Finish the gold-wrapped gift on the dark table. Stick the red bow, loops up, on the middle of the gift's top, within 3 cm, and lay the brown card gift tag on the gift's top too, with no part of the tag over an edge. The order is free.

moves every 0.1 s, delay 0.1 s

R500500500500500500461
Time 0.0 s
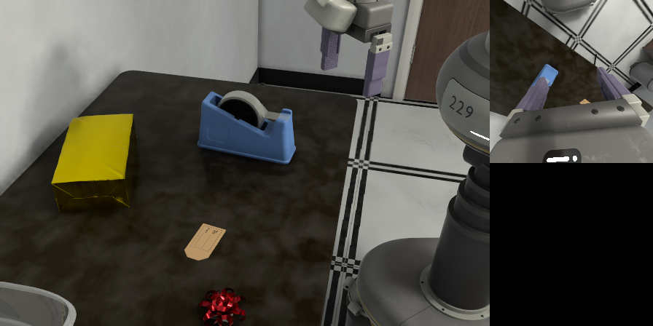C536 R540598439500600500549500413094e592474455

R497500497499498501500
R491500493498496503500
R480500485497493505500
R467502477496491507500
R457504468495489508500
R449507462494488508500
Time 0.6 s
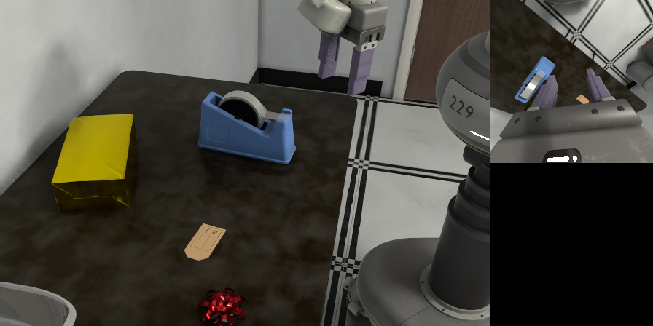C536 R533598434495600497556500417055e587476454

R447510460493487508500
R446513459493487508500
R446517459492487508500
R447520459492488508500
R448525460492488508500
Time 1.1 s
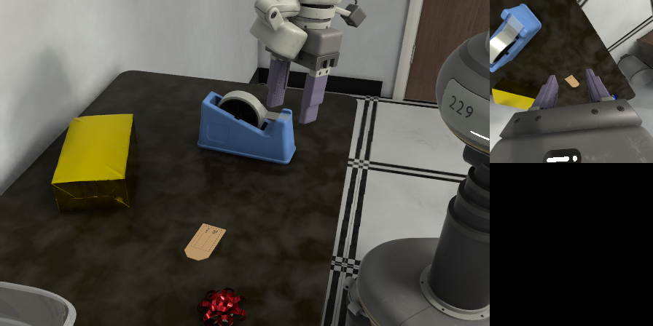C536 R511603417486598486570500429055e573488451

R450529462491488508500
R453535463491487507500
R456540466491487507500
R461546469491487507500
R467551473490488507500
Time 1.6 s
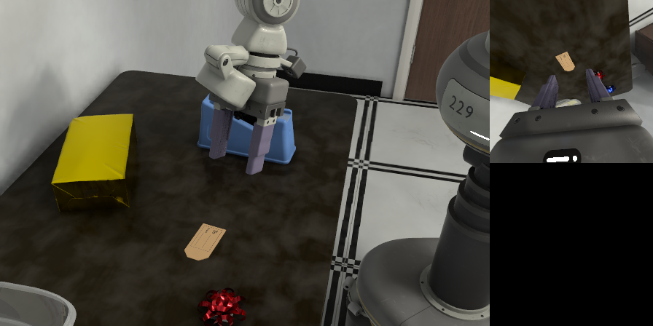C536 R491617402481594472582500442055e556508451

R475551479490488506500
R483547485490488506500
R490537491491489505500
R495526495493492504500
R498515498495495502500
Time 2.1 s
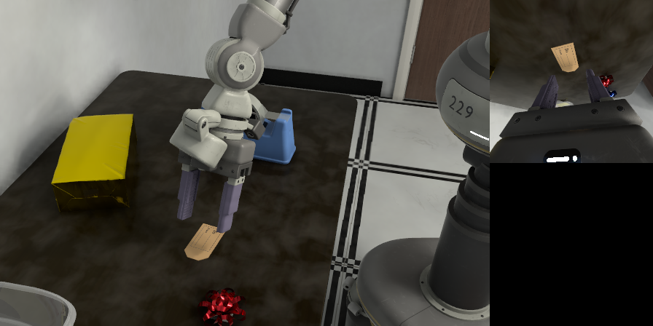C536 R482636395480588457590500457055e545529459

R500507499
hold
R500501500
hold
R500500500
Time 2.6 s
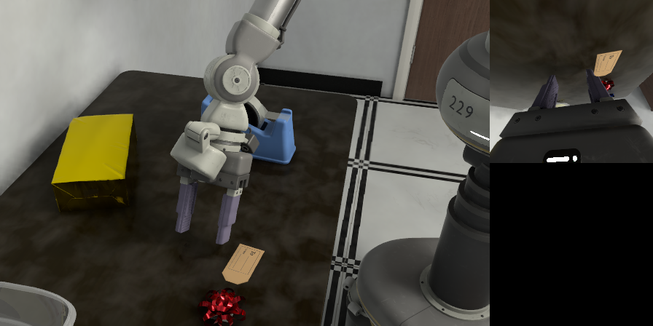C536 R482639394480586454592500460055e544532461

R501499499
R506498496
R512498490
R523498481500501500500
R531499474
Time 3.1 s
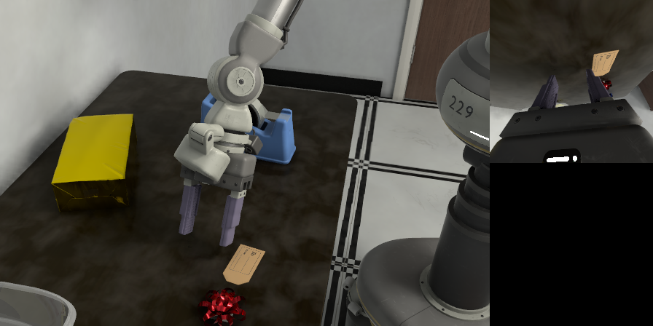C536 R485639392480586454591500460055e544530459

R534501473
R529505478501501500500
R520507485
R512508491
R505505496
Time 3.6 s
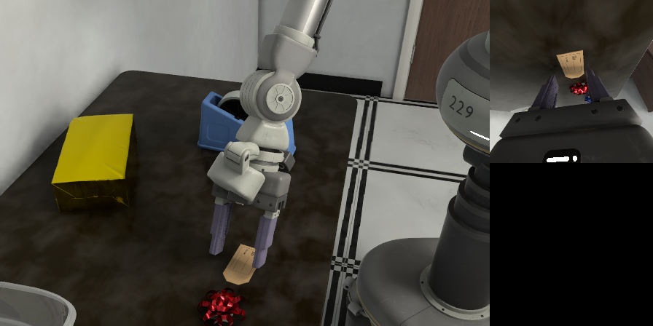C536 R496640383479587455591500458055e547527451

hold
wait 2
R500500500
R500502500
R500504500
R500506500
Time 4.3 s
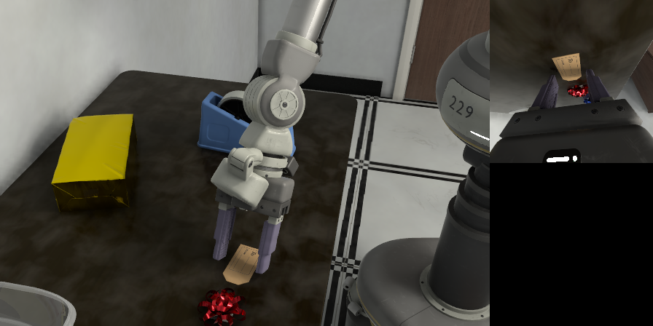C536 R496642383479587455591500458055e547528451

R500506500
R500506500
R500500500
hold
hold
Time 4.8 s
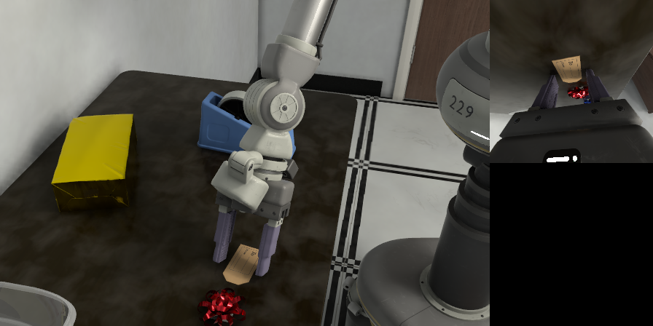C536 R496643383479587455591500458055e547529451

hold
hold
hold
R500502500
R500503500500500500481
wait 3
R500504500
R501504500500500500500
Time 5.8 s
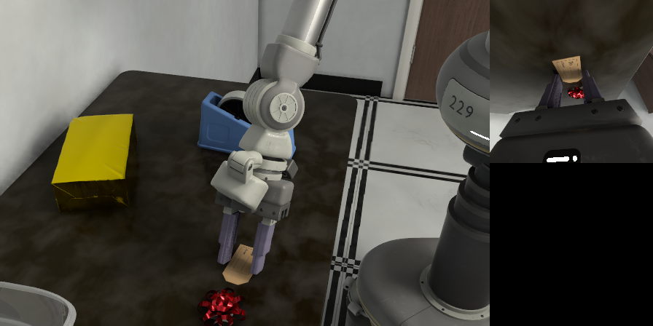C536 R496643383479587455591500458039e547529451

hold
hold
R499498501500503500500
R497492504500507500500
R491481510500513500500
R484469518500516500500
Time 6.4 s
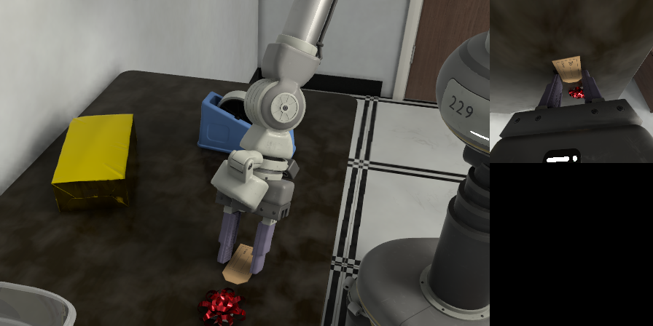C536 R495642383477586455589500454040e548526450

R473464530501518500500
R464464539501518500500
R457468547500519500500
R454473552500519500500
R452479555500519500500
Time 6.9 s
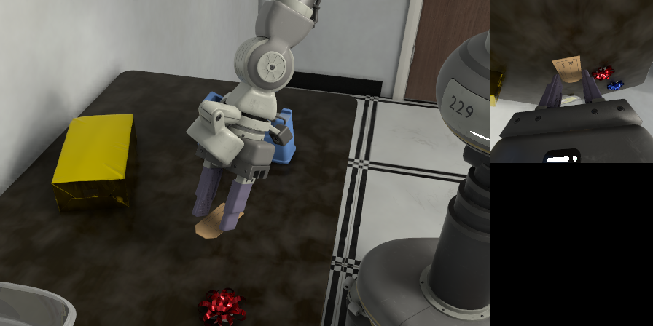C536 R483628397467587463574500433040e551516454

R451483556500518500500
R450487556500518500500
R450490557501518500500
R450493557501519500500
R450496557501519501500
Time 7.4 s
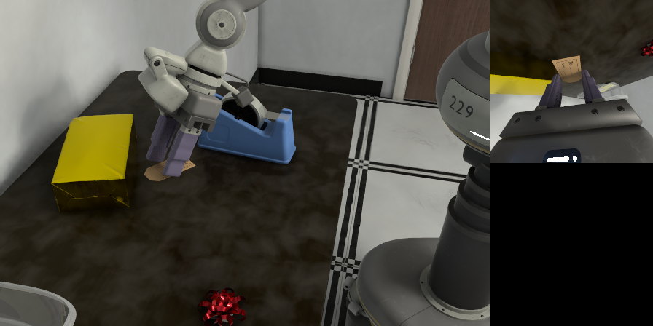C536 R463622421459587472555499416040e549518459

R450498558500519501500
R451501557500519501500
R452504556500519501500
R455507553501519501500
R461510546501518501500
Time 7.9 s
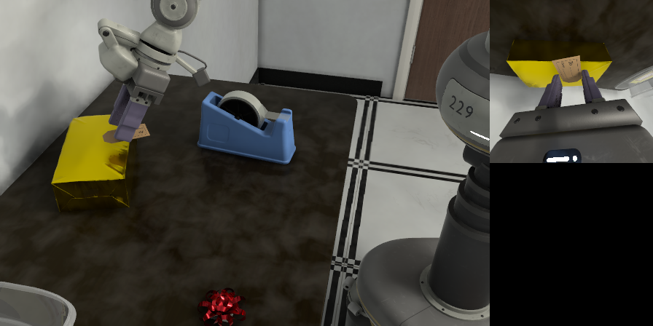C536 R442622444453587485530499405040e543533462

R469512538501518501500
R479512525500514501500
R487511515500510501500
R494507507
hold
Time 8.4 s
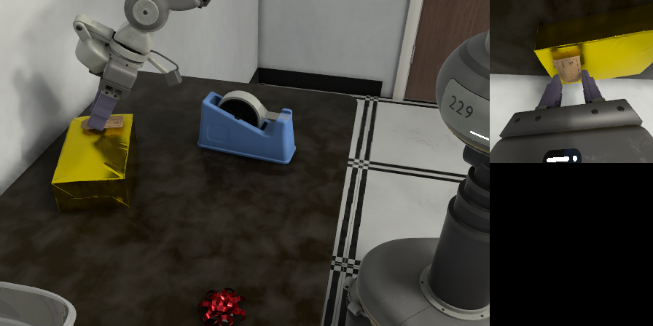C536 R432626457450587495509500400040e541549464

R500501501500501500500
R500500500
hold
hold
hold
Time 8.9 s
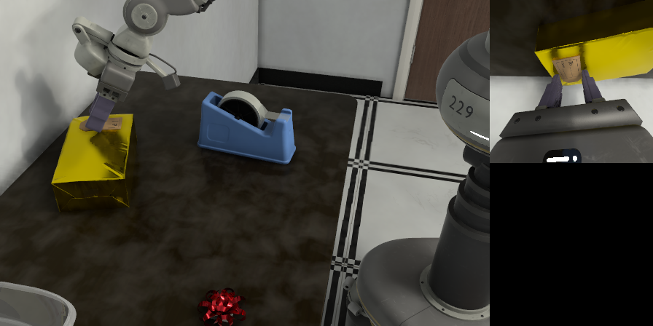C536 R431627458450587496508500400040e541550464

R501499500500500500510
hold
hold
hold
R500500500
hold
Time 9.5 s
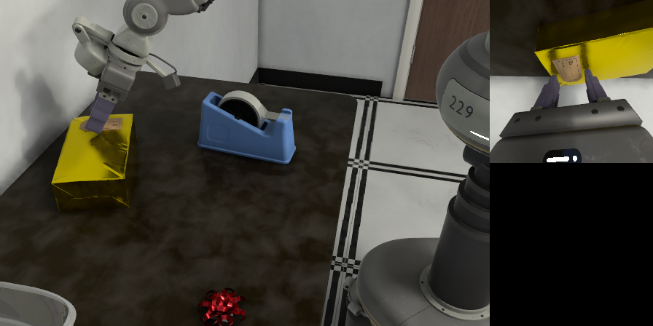C536 R431627458450587496508500400050e541549464

R501497498500499500500
R503492495500496500500
R509486486500493500537
R518482473500490500500
R527482460500488500500
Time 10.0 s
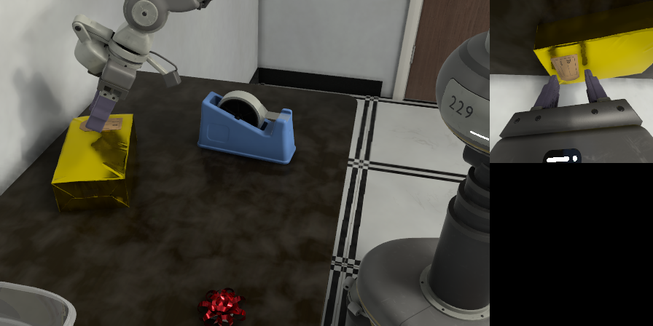C536 R433624455450587493513500401050e542542463

R533485450500487500500
R537490445500486500500
R538494443500486500500
R539497443500486499500
R538499443500486499500
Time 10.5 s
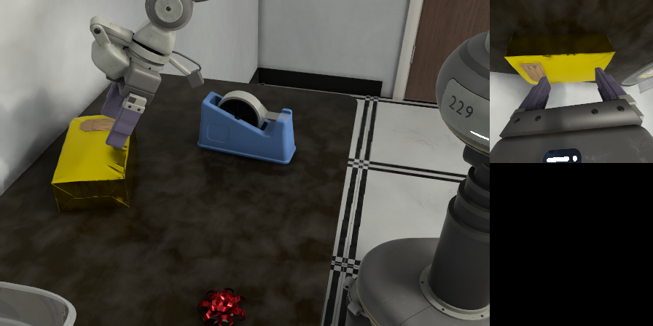C536 R446619434452586484531500405087e547525455

R538502442500486499500
R538503443500487500500
R539505443500487500500
R539505443500487500500
R539507443500486499500
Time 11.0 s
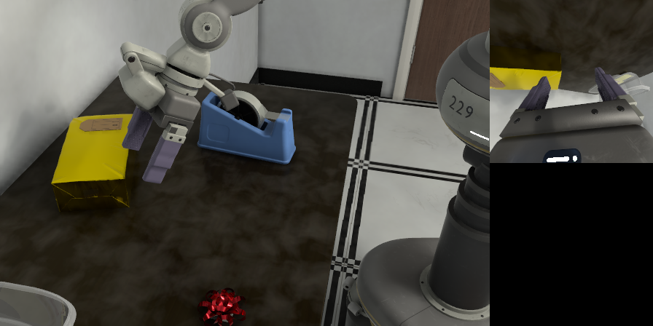C536 R462620410456586476549500413087e552519447

R538508443500486499500
R538510443500486499500
R538511445500487500500
R538513444499487500500
R538515445499487500500
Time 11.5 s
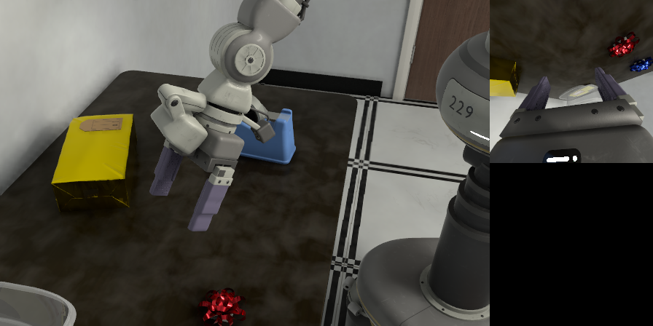C536 R477624387462587468565500424087e555519438

R535518449500486500500
R531520455500486500500
R523518466500488500500
R516516478499491500500
R509511488
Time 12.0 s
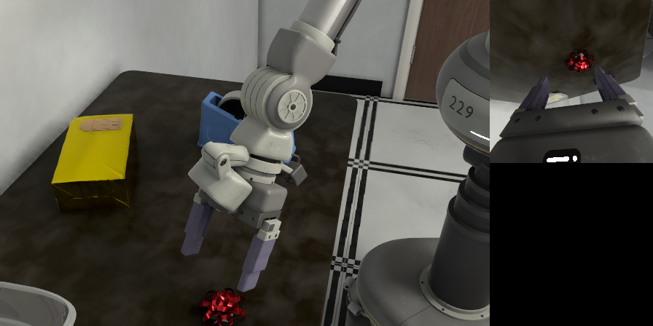C536 R490632368468587462578500437087e557525431

hold
hold
hold
hold
R498503497
R495508493
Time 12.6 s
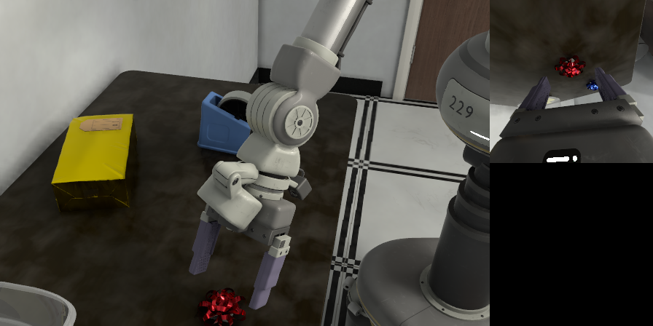C536 R491634366470586460580500440087e556527431

R493515490
R493520490
R495519492
R497515496500500500500
hold
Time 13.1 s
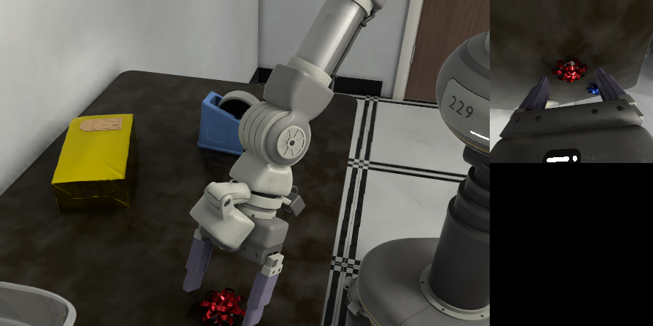C536 R489641362470587460580500440087e555536428

R500503500
hold
R500500500500500500467
hold
hold
hold
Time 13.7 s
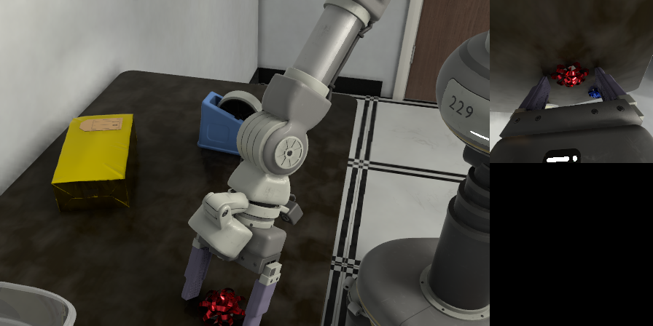C536 R489642362470587460580500440087e555537428

hold
hold
hold
hold
hold
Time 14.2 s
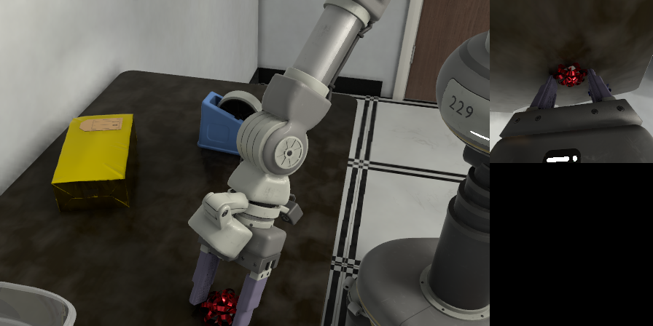C536 R489642362470587460580500440057e555537428

hold
R499495501500502500500
R498489504500505500500
R493479510500509500500
R488472518500511500500
R478466531500513500500
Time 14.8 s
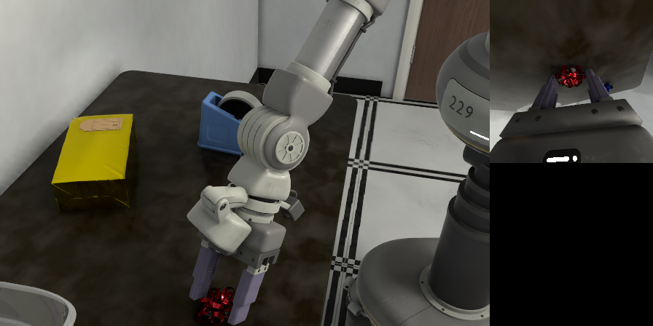C536 R487638363467587462576500435055e557531427

R476470535500511500500
R482481526
R491492513
hold
hold
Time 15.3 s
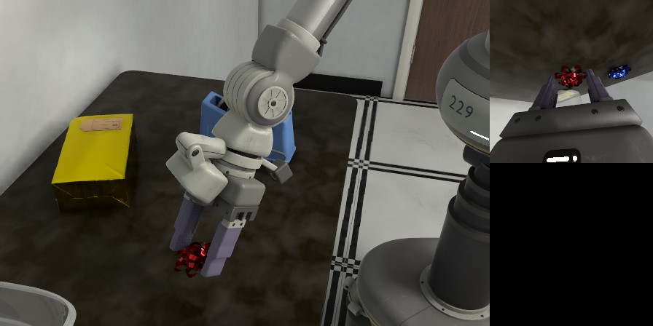C536 R481630373463586466568500427054e556525431

hold
hold
R499496502500502500500
R497491505500505500500
R492485512500508500500
R486482521500510500500
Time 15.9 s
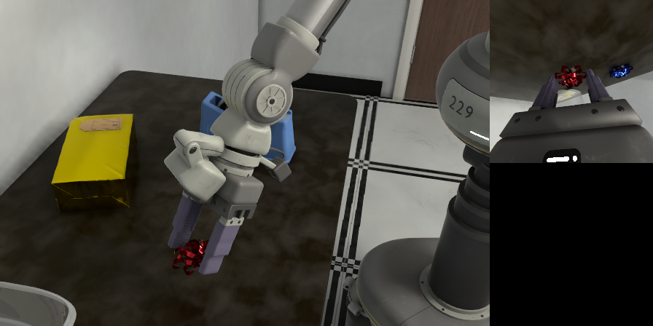C536 R480628374462586467566500425054e557524430

R477481533500511500500
R470482544500511500500
R464484551500511500500
R461487556501511500500
R460490558501511500500
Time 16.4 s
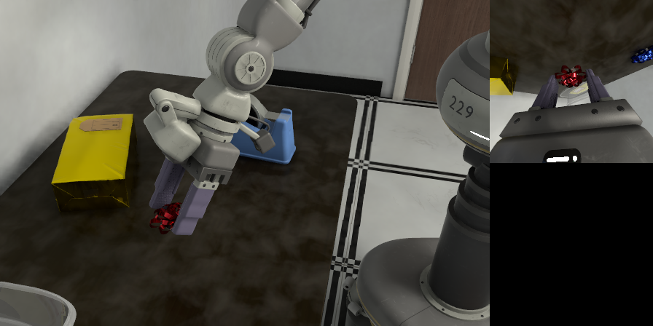C536 R469621390458586473553499415054e555520437

R459494559500511500500
R459497559500511500500
R459499559500511500500
R460502559500511500500
R460504558500512501500
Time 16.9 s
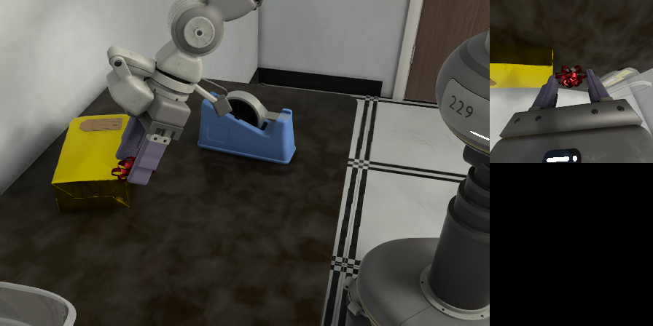C536 R452619414455587480540500408054e549526448

R462508557500512501500
R464510552500511501500
R470513544500511500500
R476514535500511500500
R485514523501509500500
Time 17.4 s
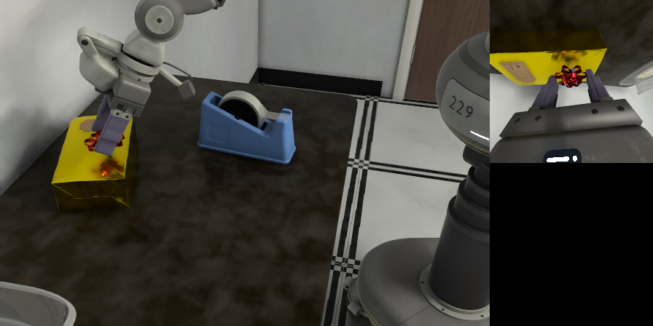C536 R438623436452587487524499403054e543541456

R491512513501506501500
hold
hold
hold
hold
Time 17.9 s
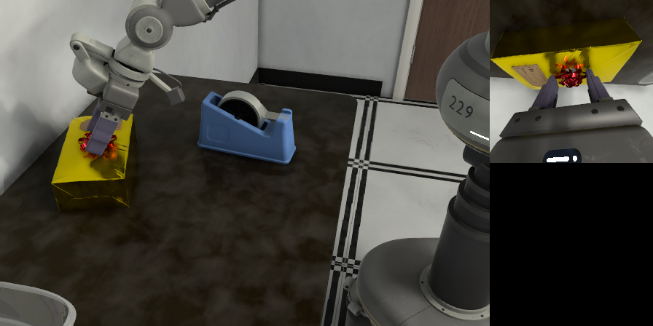C536 R434627441451587492517500402054e542547456

R500500500500500500516
hold
hold
hold
hold
hold
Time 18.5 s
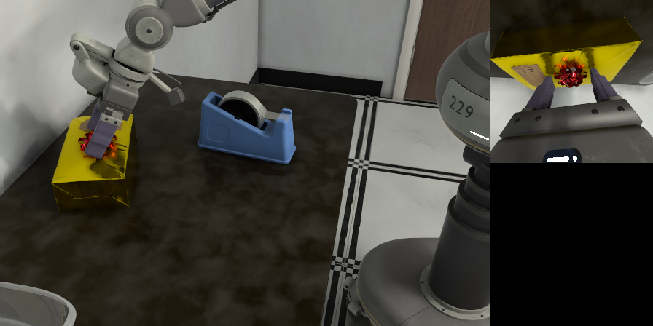C536 R434627441451587492517500402070e542547456

R500496500
R500489500
R498483500
R496480499
R495483499
R496489499
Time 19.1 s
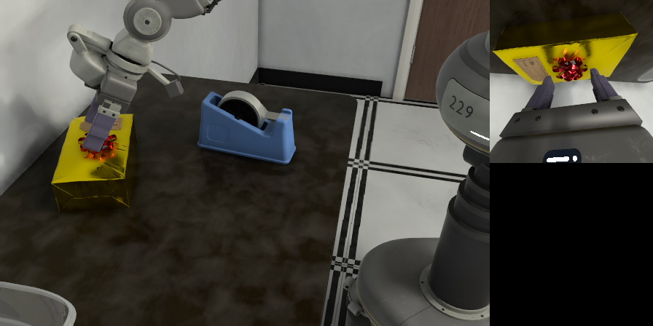C536 R434622441451587492517500402070e542545456

hold
hold
R500500500500500500460
R500500500500500500460
R500500500500500500460
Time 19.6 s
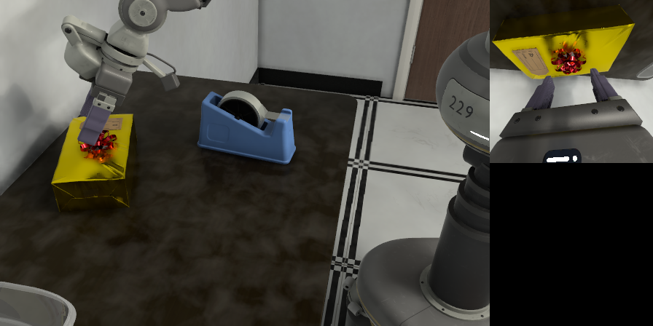C536 R433620441451587492517500402070e542545456

hold
hold
R500499500500500500460
R500499500500500500477
hold
hold
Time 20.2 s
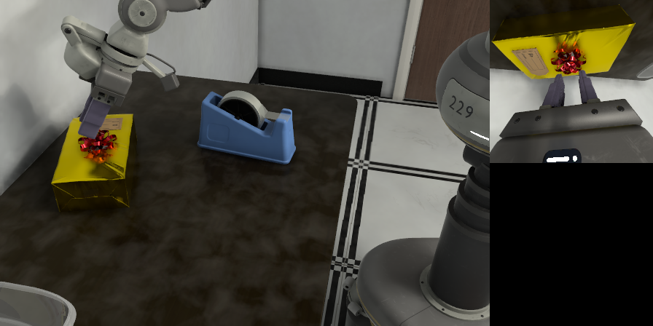C536 R433620441451587492517500402030e542546457

hold
hold
hold
R501501500
R501504500
R500505500
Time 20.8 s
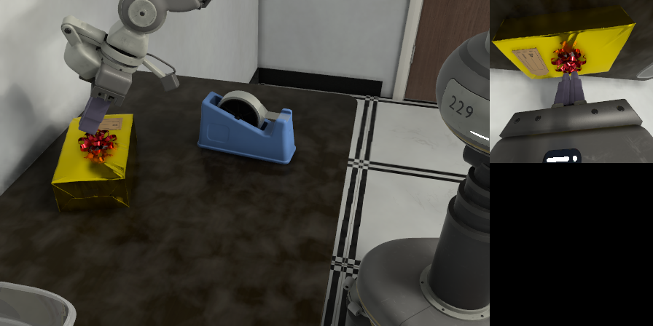C536 R433620441451587492517500401004e542546457

R500506500
R500504500
hold
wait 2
R501497500
R502489501500500500540
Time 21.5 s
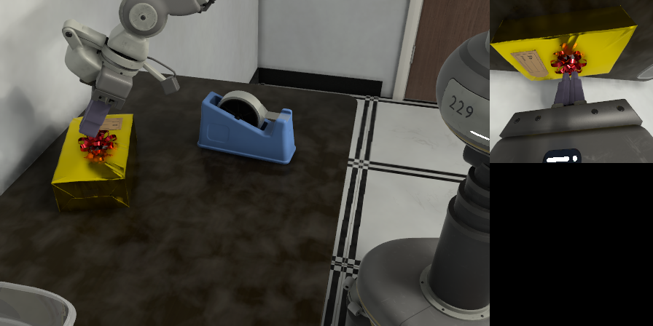C536 R433621440451587492517500402004e542547457

R506473501500500500540
R512457502500500500540
R523450504500500500540
R533451506500500500540
R535464506500500499536
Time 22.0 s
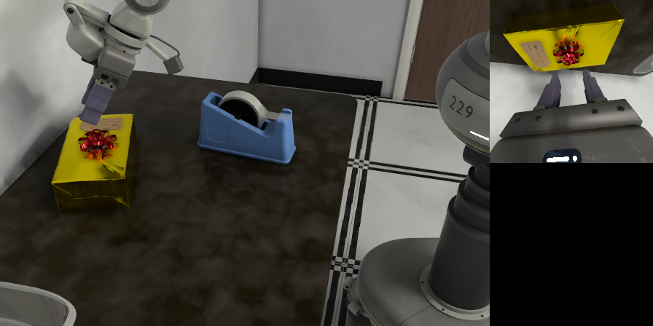C536 R437608441450586492517500401044e546526456

R530478505500500499500
R518491503
hold
hold
hold
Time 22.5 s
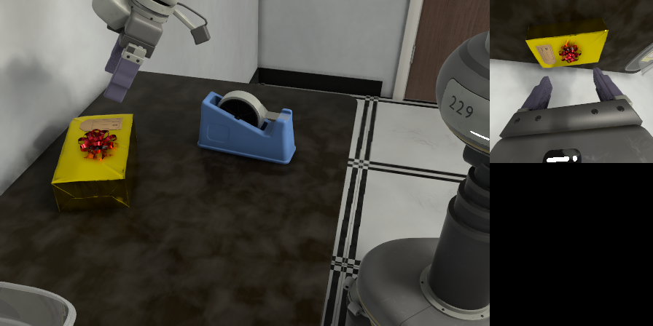C536 R446601443451587491517500402080e551514456

hold
hold
hold
hold
hold
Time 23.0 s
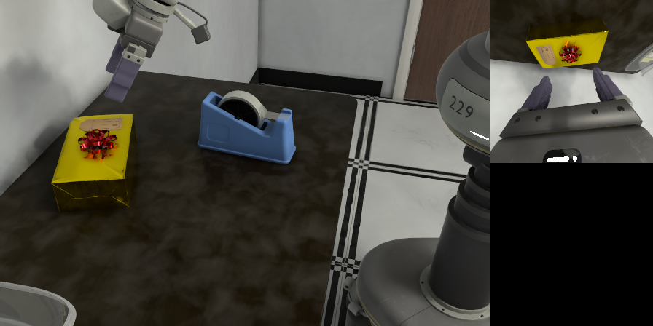C536 R446601443451587491517500401080e551514456

hold
hold
hold
hold
hold
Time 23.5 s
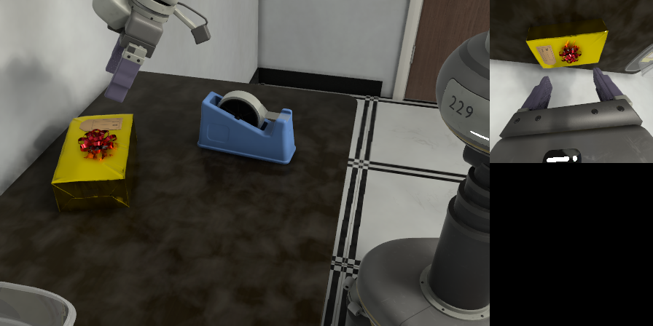C536 R446601443451587492517500401080e551514456

done
